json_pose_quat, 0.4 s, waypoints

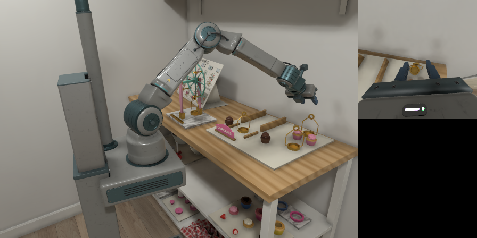R 795 -39 1048, 75 17 -64, 36 -91 18, 46. Base. Camera -108 -881 1464, 30 87 -39, 94 -35 -5
{"arm": {"position": [0.795, -0.039, 1.048], "rotation": [0.000, 0.882, 0.207, 0.423], "gripper": 0.046}, "base": [0.000, 0.000, 0.000]}

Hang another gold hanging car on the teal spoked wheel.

{"arm": {"position": [0.800, -0.036, 1.000], "rotation": [-0.001, 0.882, 0.207, 0.423]}}
